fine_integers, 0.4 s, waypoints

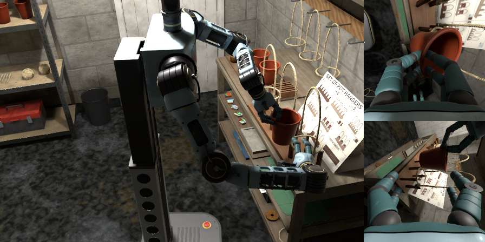R 475 -178 1012, -3 92 -38, 18 38 91, 100, tips 19 -58 131, 19 58 131, -19 58 131, -19 -58 131. L 425 27 1031, 47 7 -88, 87 13 47, 0, tips 19 7 131, 19 -10 131, -19 -9 131, -19 9 131. Base. Camera 171 -1207 1931, -8 81 -59, 100 4 -7
47521,-17844,101191,-1987,-25067,-16715,9974,1871,-5824,13094,1857,5771,13107,-1857,5833,13102,-1857,-5835,13110,42524,2711,103094,18160,20996,5302,26,1893,662,13144,1857,-985,13119,-1857,-878,13124,-1857,860,13098,0,0,0

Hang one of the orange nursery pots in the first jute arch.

47515,-17852,101185,-1992,-25078,-16696,10001,1868,-5839,13091,1857,5796,13102,-1857,5761,13087,-1857,-5764,13095,51266,3227,101627,18229,20839,5571,0,1898,64,12904,1857,-85,12778,-1857,-87,12797,-1857,153,12785,-4,8,1
